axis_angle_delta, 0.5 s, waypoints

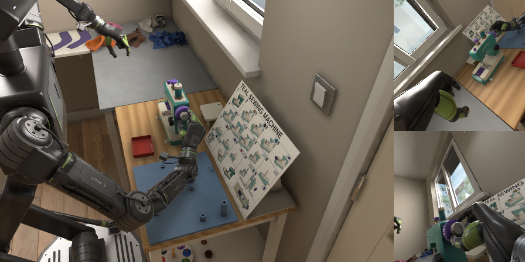R 499 77 170, 0 100 0, 66 1 75, 23, tips 15 20 125, 16 74 126, 6 44 74, -10 40 66, -22 39 59. L 331 494 256, 16 -7 -99, -89 42 -17, 29, tips 15 -16 124, 15 -77 125, 6 -43 74, -10 -40 66, -21 -39 60. Base. Camera 259 -878 930, 22 73 -64, 95 -30 -1

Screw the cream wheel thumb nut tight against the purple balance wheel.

right position: 0.0 0.0 0.0; rotation: 0.37 0.93 -0.03 0.3; gripper: 0.1; thumb: 0.1 1.7 -0.4; index: 0.1 -1.8 -0.4; middle: 0.0 0.0 -0.3; ring: 0.0 0.1 -0.2; little: 0.1 0.1 -0.2
left position: 0.0 0.0 0.0; thumb: 0.0 0.1 0.0; index: 0.0 0.0 0.0; middle: 0.0 0.0 0.0; little: 0.0 0.0 0.0
